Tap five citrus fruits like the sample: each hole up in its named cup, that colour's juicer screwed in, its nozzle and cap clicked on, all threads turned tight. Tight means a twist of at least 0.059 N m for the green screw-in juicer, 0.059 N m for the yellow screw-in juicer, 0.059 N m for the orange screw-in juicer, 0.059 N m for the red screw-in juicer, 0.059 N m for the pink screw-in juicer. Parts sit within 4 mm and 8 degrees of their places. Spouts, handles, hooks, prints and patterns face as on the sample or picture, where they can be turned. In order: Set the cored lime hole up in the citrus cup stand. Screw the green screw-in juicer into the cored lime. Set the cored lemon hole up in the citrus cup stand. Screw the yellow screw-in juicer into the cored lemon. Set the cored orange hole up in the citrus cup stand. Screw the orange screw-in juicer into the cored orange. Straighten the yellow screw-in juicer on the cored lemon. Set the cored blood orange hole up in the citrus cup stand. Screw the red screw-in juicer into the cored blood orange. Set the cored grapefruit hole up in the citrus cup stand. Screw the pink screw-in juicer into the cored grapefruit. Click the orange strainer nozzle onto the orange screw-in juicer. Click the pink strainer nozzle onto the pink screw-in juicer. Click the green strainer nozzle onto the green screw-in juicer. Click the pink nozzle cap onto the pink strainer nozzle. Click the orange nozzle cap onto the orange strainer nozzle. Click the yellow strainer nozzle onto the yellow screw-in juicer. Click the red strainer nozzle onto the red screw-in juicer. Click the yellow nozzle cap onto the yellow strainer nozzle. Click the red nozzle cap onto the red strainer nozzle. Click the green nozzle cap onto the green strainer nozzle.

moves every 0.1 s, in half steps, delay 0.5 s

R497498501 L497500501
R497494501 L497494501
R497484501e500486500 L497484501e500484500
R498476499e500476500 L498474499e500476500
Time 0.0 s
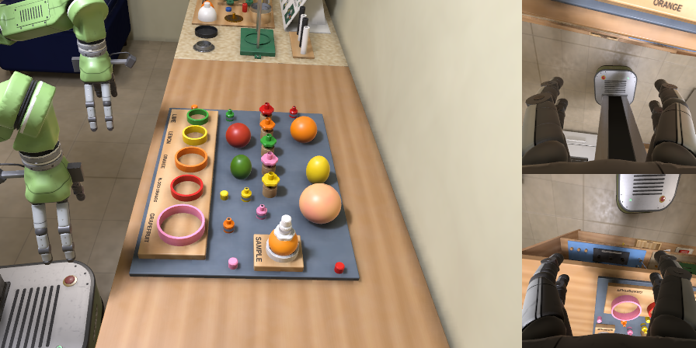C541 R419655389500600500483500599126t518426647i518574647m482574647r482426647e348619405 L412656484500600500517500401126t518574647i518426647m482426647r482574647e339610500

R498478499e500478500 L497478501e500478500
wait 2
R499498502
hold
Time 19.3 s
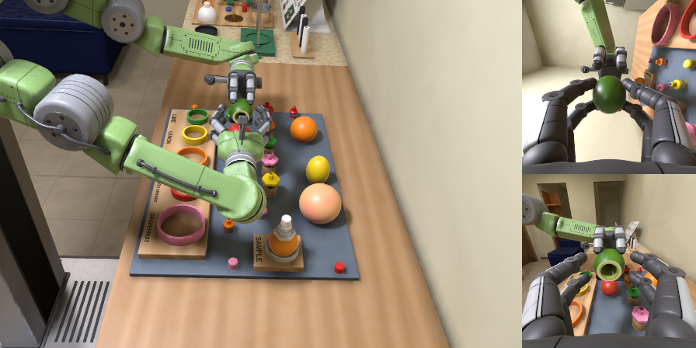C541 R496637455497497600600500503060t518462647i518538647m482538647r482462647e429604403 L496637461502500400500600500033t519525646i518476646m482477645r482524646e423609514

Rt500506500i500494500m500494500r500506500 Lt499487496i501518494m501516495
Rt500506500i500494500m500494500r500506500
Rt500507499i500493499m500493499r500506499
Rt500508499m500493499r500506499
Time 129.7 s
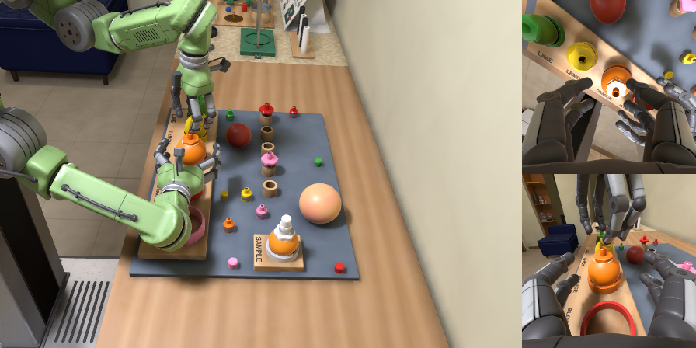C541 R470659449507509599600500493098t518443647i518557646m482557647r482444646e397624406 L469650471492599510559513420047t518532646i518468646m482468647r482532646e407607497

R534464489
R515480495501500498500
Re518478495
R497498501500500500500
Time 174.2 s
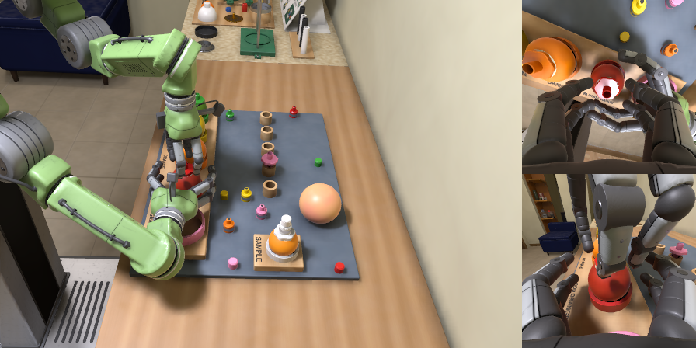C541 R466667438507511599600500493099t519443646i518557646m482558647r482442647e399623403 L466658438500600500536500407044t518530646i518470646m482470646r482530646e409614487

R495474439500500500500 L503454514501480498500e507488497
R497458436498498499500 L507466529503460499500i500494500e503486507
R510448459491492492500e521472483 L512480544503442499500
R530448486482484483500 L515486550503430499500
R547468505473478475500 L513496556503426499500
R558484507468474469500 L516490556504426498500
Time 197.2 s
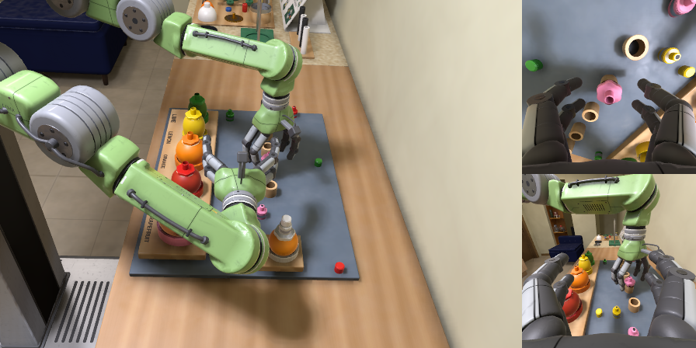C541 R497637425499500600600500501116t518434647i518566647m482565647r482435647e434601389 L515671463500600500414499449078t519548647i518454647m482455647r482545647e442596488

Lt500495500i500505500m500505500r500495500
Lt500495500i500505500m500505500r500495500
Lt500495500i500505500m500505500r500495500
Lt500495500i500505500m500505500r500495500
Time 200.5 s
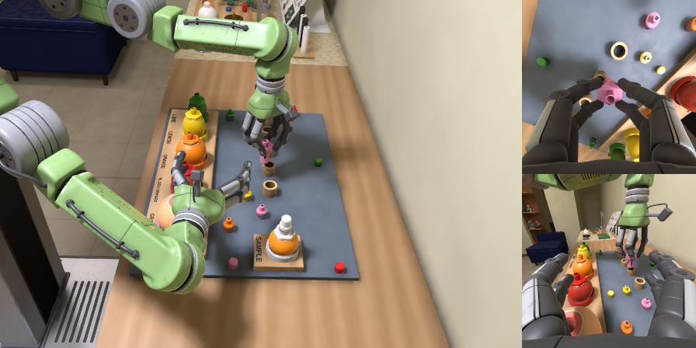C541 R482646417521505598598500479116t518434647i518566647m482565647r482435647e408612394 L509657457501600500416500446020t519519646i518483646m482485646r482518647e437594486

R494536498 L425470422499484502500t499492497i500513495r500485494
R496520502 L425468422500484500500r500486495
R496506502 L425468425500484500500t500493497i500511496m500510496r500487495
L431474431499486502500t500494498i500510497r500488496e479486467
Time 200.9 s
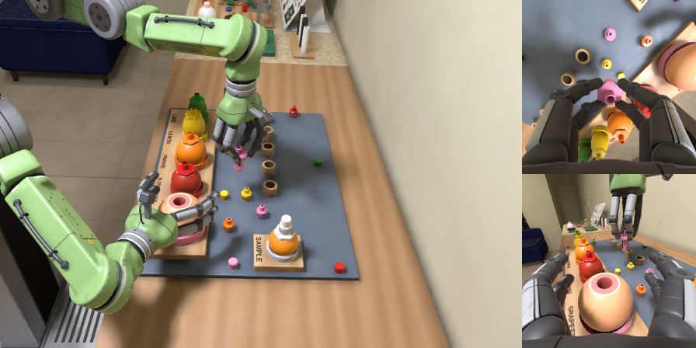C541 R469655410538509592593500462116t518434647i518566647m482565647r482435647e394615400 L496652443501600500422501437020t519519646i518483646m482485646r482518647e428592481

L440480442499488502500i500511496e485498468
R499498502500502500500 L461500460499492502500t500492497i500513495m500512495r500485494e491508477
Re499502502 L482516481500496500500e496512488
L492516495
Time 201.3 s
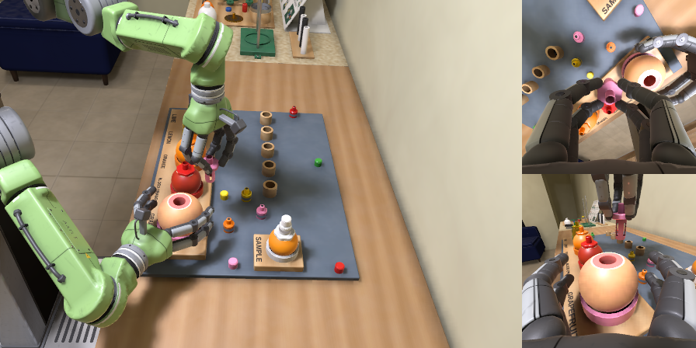C541 R467664409540510591592500460116t518434647i518566647m482565647r482435647e395618399 L481645426501600500430501428020t518519646i518483647m482484646r482518647e421588475

Li500514495m500513495
Lt499491497i500515494m500514495r500484494
Lr500483494
Rm500496500r500504500 Lr500484494
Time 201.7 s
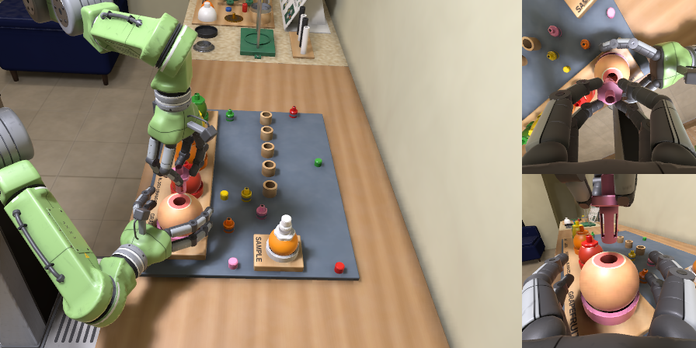C541 R467664409540510591591500459116t518434647i518566647m482565647r482435647e394619399 L467641411500600501438501422020t519519646i518483647m482485646r482518647e417587469

Rm500489502r500511502
Rm500489502r500511502
Rm500489502r500511502
Rm500489501r500511501
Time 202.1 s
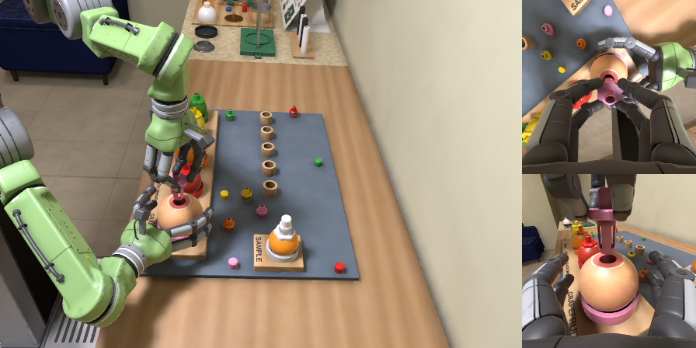C541 R467664409541510591591500459116t518434647i518566647m482565647r482435647e394618399 L467644410500600501438501421020t519519646i518483646m482485646r482518647e417588468

Rm500489501r500511501
Rm500489501r500511501
Rr500511501
hold
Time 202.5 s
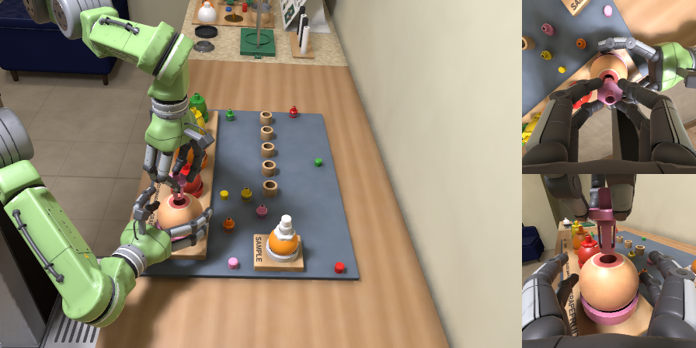C541 R467664409541510591591500459116t518434647i518566647m482556649r482444648e394618399 L467644410500600501438501421019t519519646i518483646m482485646r482518647e417588468

Rm500489500
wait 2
L499504502499482502500
L499508502497466501500
L499510502498466499500
L499512502500474500500
L499514502500486500500
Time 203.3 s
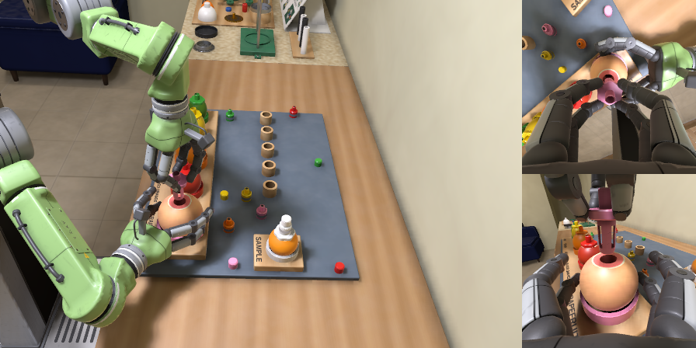C541 R467664409541510591591500459116t518434647i518566647m482550649r482449649e394618399 L467644410500600501438501421019t519519646i518483646m482485646r482518647e417588468

L501514506500500500500
L498510506498524499500
L498504503498548499500
L498502503500576500500
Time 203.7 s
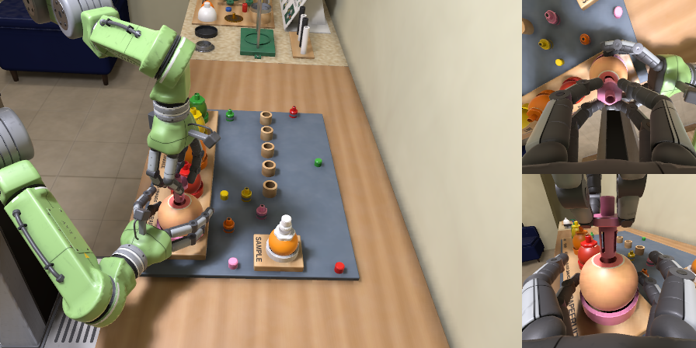C541 R467664409541510591591500459116t518434647i518566647m482550649r482449649e394618399 L467645410500600500455500411019t519519646i518483646m482485646r482518647e417588469

L499504502500598500500
L499504502500608500500
L499504502500608500500
L498504503501608498500
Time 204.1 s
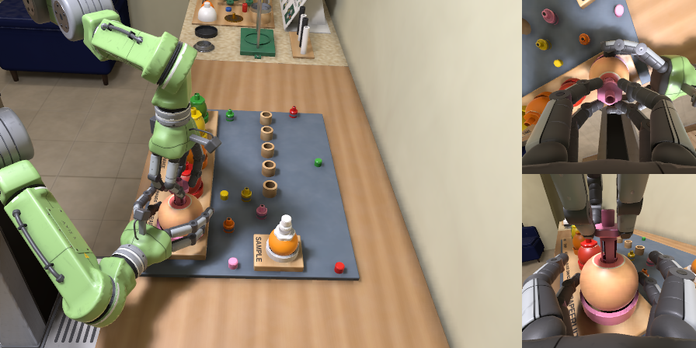C541 R467664409541510591591500459116t518434647i518566647m482550649r482449649e394618399 L467648410500600499449499414019t519519646i518483646m482485646r482518647e417589469

L496504502499608497500
L496504502498608499500
L497504501500608500500
L499504502500608500500
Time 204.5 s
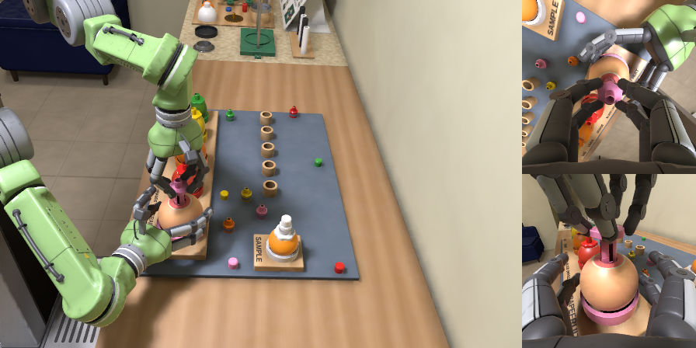C541 R467664409541510591591500459116t518434647i518566647m482550649r482449649e394618399 L467648410500600499410499457019t519519646i518483646m482485646r482518647e417592469

L498504503501608498500
L498504503499608497500
L496504502498608499500
L498504503500610500500
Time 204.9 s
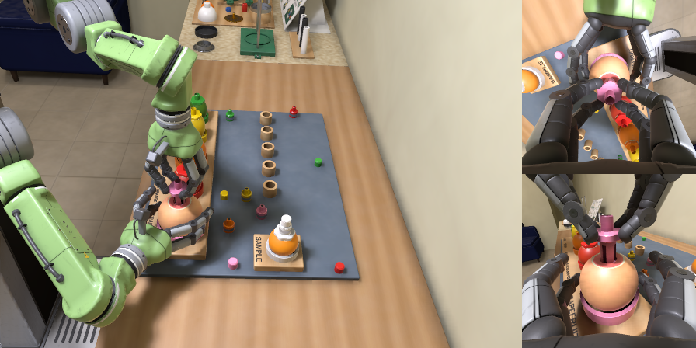C541 R467664409541510591591500459116t518434647i518566647m482550649r482449649e394618399 L467649410500600499406500533019t519519646i518483646m482484646r482517647e417596469

L498504503501608498500
L499504502501608498500t500492497i501514495
L499504502500608500500
L499504502500608500500
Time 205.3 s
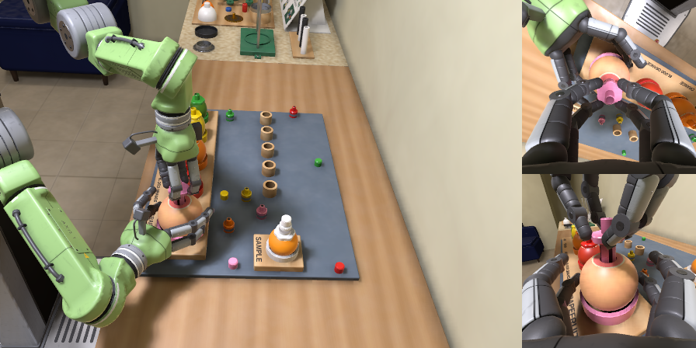C541 R467664409541510591591500459116t518434647i518566647m482550649r482449649e394618399 L467650410500600499464501593019t519519646i518483646m482484646r482517647e417599468

L498504503498608499500
L498504503499608497500
L498504503499608497500
L498504503501610498500i501515494m501514494
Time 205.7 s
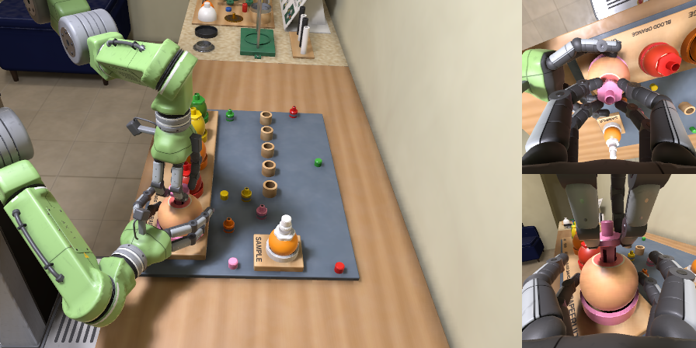C541 R467664409541510591591500459116t518434647i518566647m482550649r482449649e394618399 L467651410500600500540500592019t519519646i518483646m482484646r482517647e418602468

L499504502500610500500
L499504502500608500500
L499504502500608500500t499491497i501516494m501515494r501483493
L501504503499610497500
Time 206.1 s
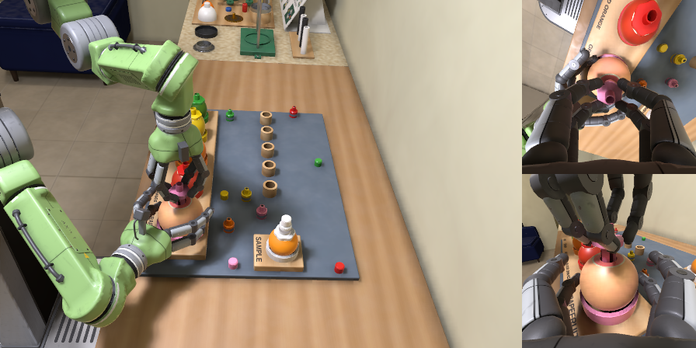C541 R467664409541510591591500459116t518434647i518566647m482550649r482449649e394618399 L467651410500600499589500546019t519519646i518483646m482485646r482517647e418605468

L499504502498606499500
L498502503500590500500
L499502502500570500500
L499502502498540499500
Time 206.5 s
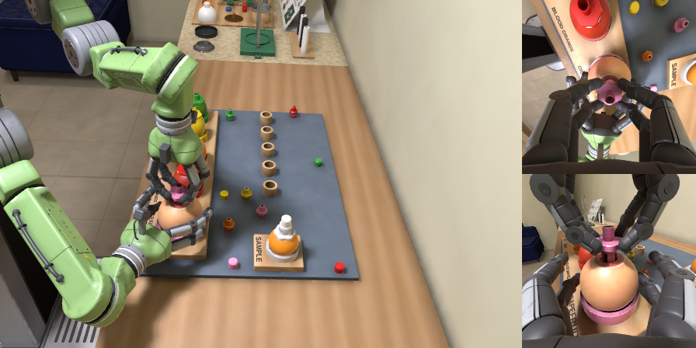C541 R467664409541510591591500459116t518434647i518566647m482551649r482449649e394618399 L467652410499600499596500471019t519519646i518483646m482485646r482517647e418608467

L499500502498516499500
hold
hold
L499498502t500493498i501512496m501512496r501487496
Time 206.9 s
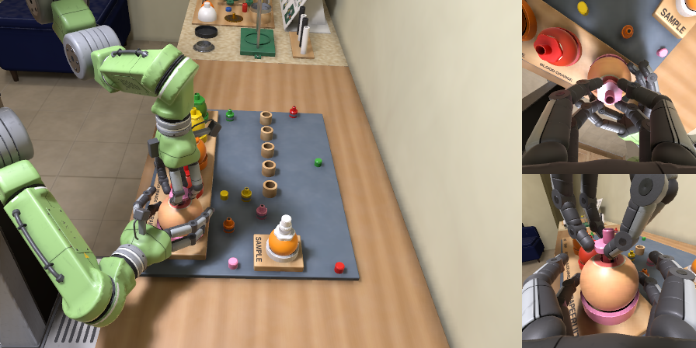C541 R467664409541510591591500459116t518434647i518566647m482551649r482450649e394618399 L467653410500600500546500411019t519519646i518483646m482485646r482517646e419610467

L499496502t500498500i500504499m500504499r500496499
Lt500501500i500499500m500499500r500501500
Lt500501500i500499500
Lt500502500i500499500m500499500r500501500
L498496503500496500500t500503500i500498500m500498500r500502500
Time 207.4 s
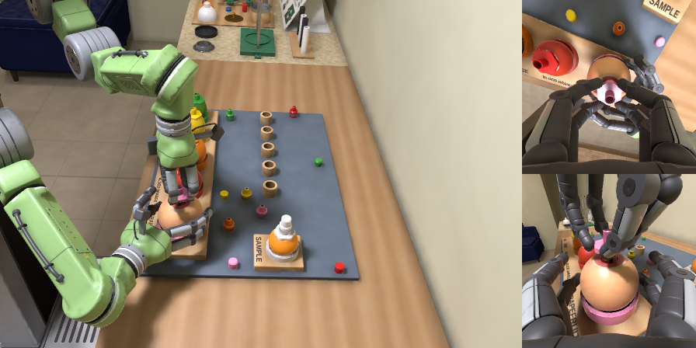C541 R467664409541510591591500459116t518434647i518566647m482551649r482450649e394618399 L467653410500600499535499406019t519519646i518483646m482485646r482517646e418611467

L498496503500476500500t500506500i500493500m500493500r500507500
L499498502500452500500i500492499m500491499r500508499
L499500502500426500500t500502500i500494499
L497498501500408500500i500498500m500497500r500502500
L496498502500398500500
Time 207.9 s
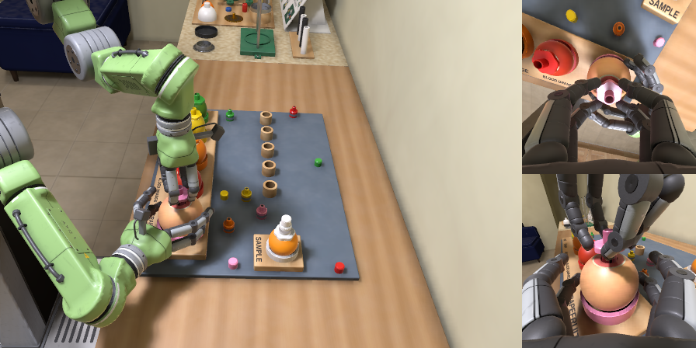C541 R467664409541510591591500459116t518434647i518566647m482551649r482450649e394618399 L467653410500600499535499406024t519521646i518481647m482482647r482519647e419611467

L496498502500396500500t499500500
L499498502499396502500
L499500502499394502500
L499498502500394500500
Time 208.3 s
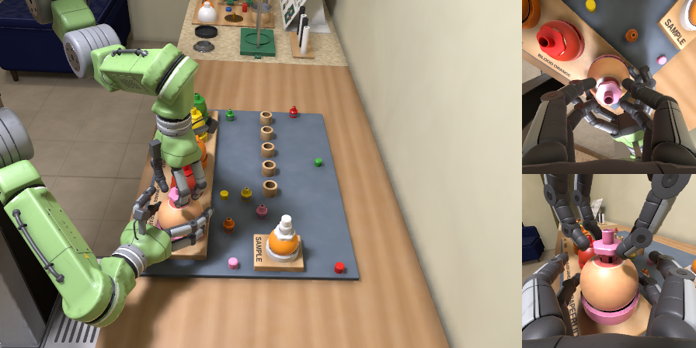C541 R467664409541510591591500459116t518434647i518566647m482551649r482450649e394618399 L467653410500600499569499427036t519526646i518473646m482474646r482526646e418609467

L498498503502396501500
L496498502499396502500e500490500
L498500503500394500500
L499498502500396500500
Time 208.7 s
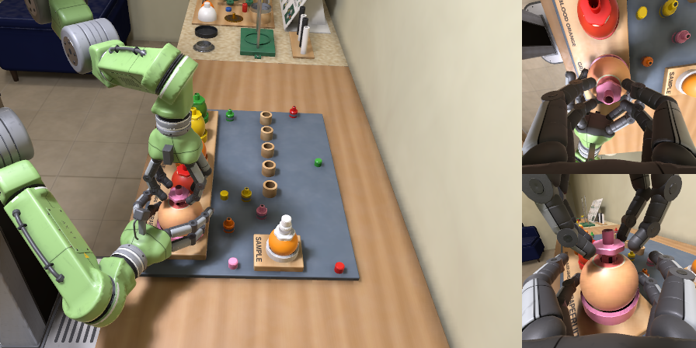C541 R467664409541510591591500459116t518434647i518566647m482551649r482450649e394618399 L467653410500600499600500493036t518525646i518474647m482474647r482526647e418607468

L499498502500396500500
L496498502499396502500
L496500502499396502500
L498498503500396500500
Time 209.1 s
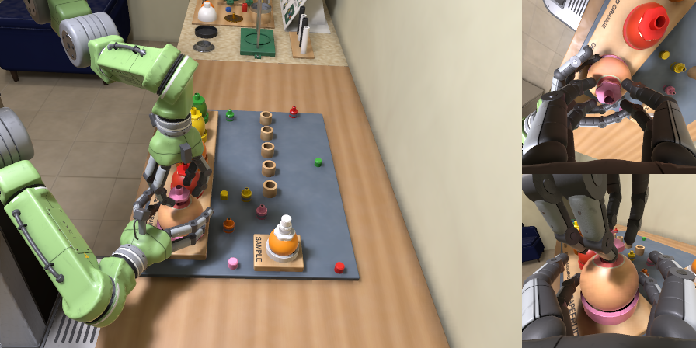C541 R467664409541510591591500459116t518434647i518566647m482551649r482450649e394618399 L467653410500600499577501563036t518525646i518474647m482474647r482526647e418604468

L499498502500394500500e500490500
L497498501500396500500
L498498503500396500500
L498498503500396500500
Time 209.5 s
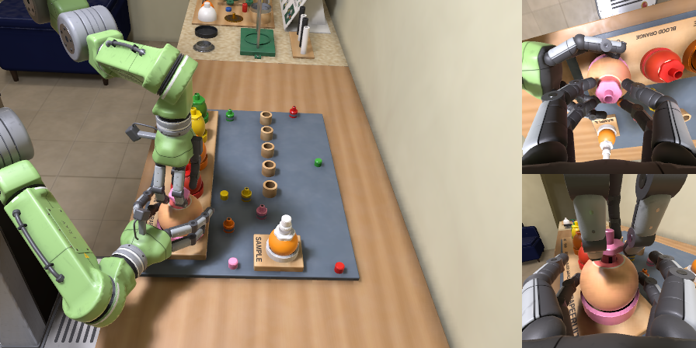C541 R467664409541510591591500459116t518434647i518566647m482551649r482450649e394619399 L467653410500600499514501599035t518525646i518474647m482474647r482526647e417600468

L498500503499398502500
L499498502499412502500
L499498502500432500500
L497498501500460500500
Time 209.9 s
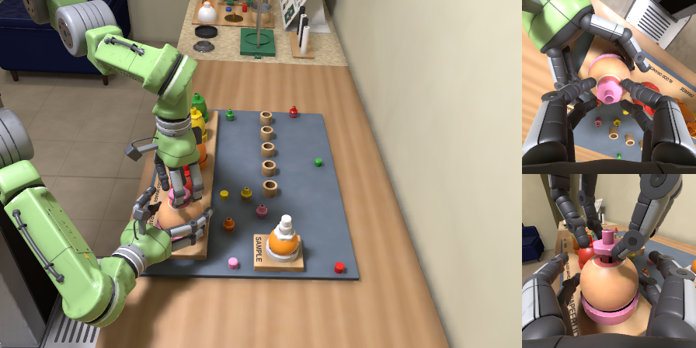C541 R467664409541510591591500459116t518434647i518566647m482551649r482450649e394619399 L467653410500600500442500582036t518525646i518474647m482474647r482526647e417598469

hold
hold
hold
L498498503t500495501i500506500m500506500r500494500
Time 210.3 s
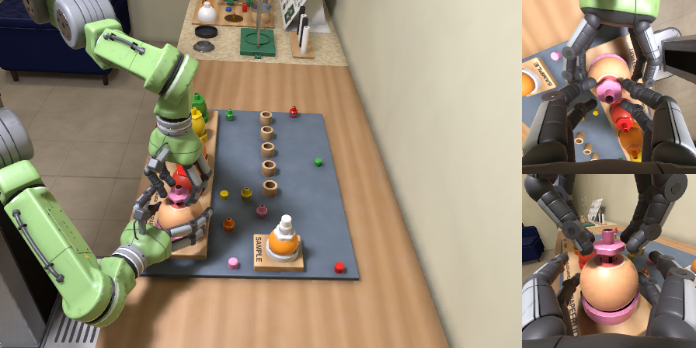C541 R467664409541510591591500459116t518434647i518566647m482551649r482450649e394619399 L467653410499600499404500528035t518525646i518474647m482474647r482526647e417594469

Lt500490501i500512500m500512500r500489500
Lt500489500i500513500m500512500r500488500
Lt500498499i500503499m500503499r500498499
Lt500496497i500506497m500505497r500495497
L499498502500504500500t500492496i500511494m500510495r500490495
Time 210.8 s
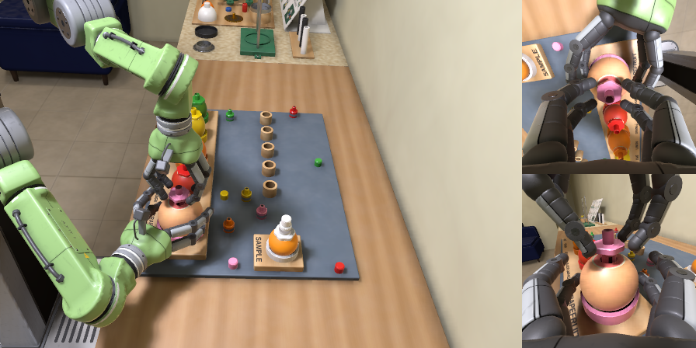C541 R467664409541510591591500459116t518434647i518566647m482551649r482450649e394619399 L467653410499600500401500517035t518525646i518474647m482474647r482526647e417593469

L499498502500524500500
L498500503499548497500i500510496
Re501498498 L498502503499576497500t500496499i500504499m500504499r500495499e500522500
L496504502500596500500t500497499i500503499m500503499r500497499
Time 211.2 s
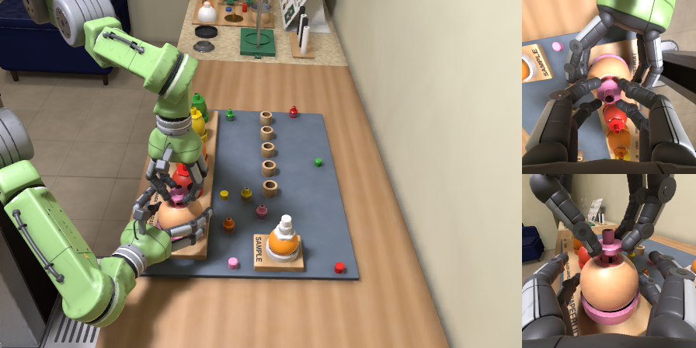C541 R467664409541510591591500459116t518434647i518566647m482551649r482450649e394619399 L467652410499600499401500517023t518520647i518481647m482481647r482519647e417593469

L497504501500606500500
L499504502500610500500
L499504502500610500500
L498504503500610500500
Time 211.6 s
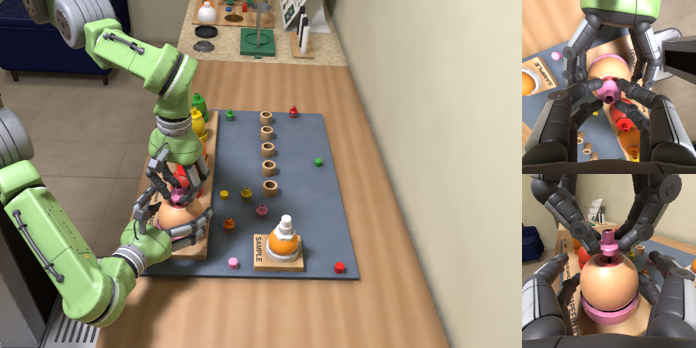C541 R467664409541510591591500459116t518434647i518566647m482551649r482450649e394619399 L467653410500600499408500539018t518518646i518484645m482484645r482517645e417593469

L498504503498610499500
L499504502499610497500
L499504502501608498500
L498504503501608498500
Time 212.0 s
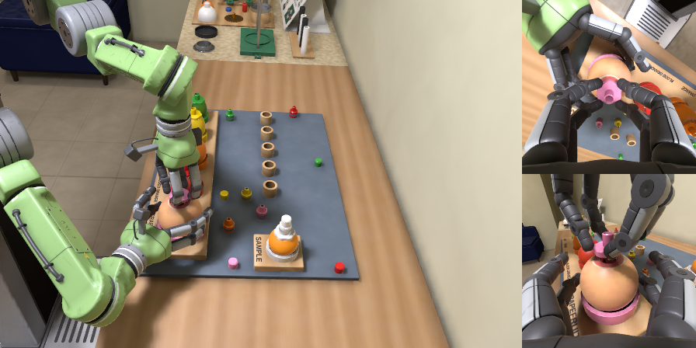C541 R467664409541510591591500459116t518434647i518566647m482551649r482450649e394618399 L467653410500600500460500592019t518518646i518483645m482483646r482517645e417598469

L498504503500608500500
L498504503500610500500
L499504502500610500500
L498504503499610497500
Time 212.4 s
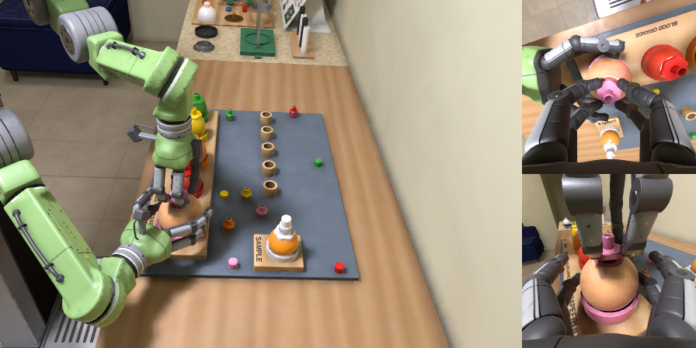C541 R467664409541510591591500459116t518434647i518566647m482551649r482450649e394618399 L467654410500600499537501593019t518518646i518483645m482483646r482517645e417601469

L498504503499608497500
L498504503501608498500
L499504502500610500500
L499504502500610500500i501503500
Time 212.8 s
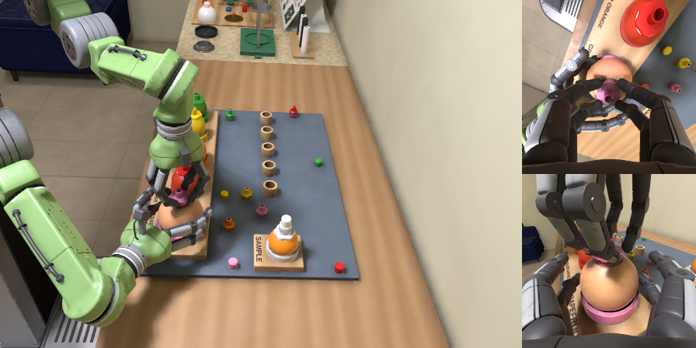C541 R467664409541510591591500459116t518434647i518566647m482551649r482450649e394618399 L467655410499600500592501540019t518518646i518483645m482483646r482517645e418604468

L498504503498610499500
L498504503498606499500
L498502503498592499500i501504499m501503499r501496499
L498502503501572498500i501504499m501503499r501496499
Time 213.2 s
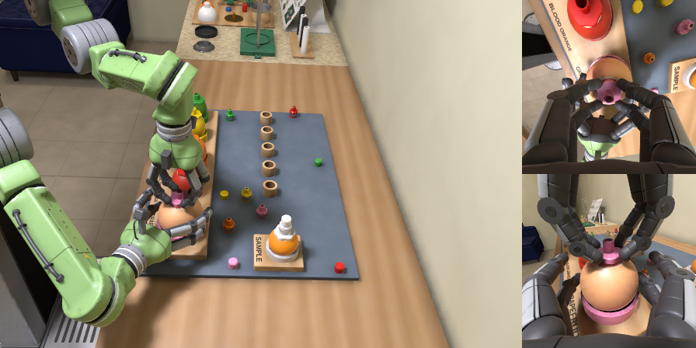C541 R467664409541510591591500459116t518434647i518566647m482551649r482450649e394618399 L467656410500600500593500464019t518518646i518483645m482483645r482517645e418607468

L499502502501542498500i500506498m500503499r500495499
Lt499497499i500508498m500504499r500494499
L499502502500504500500
Lt499496500i500508498m500506499r500493498
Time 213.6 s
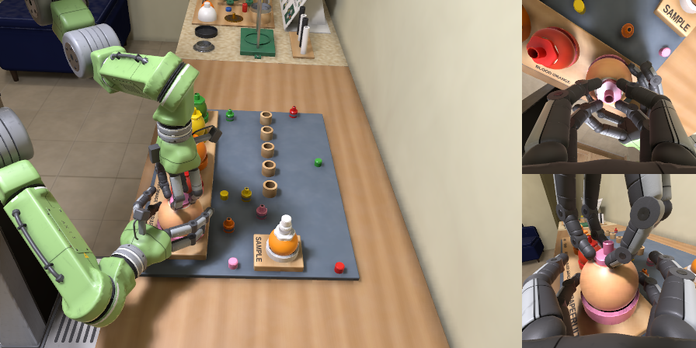C541 R467664409541510591591500459116t518434647i518566647m482551649r482450649e394618399 L467656410499600499543500410019t519517646i518482646m482484645r482518645e418610468

Lt499497499i500509497m500507498r500492497
L498498503t499500500i500505498m500503499r500497498
L498494503t499507501i500497500m500495500r500504500
Lt500511502i500491501m500490501r500509501
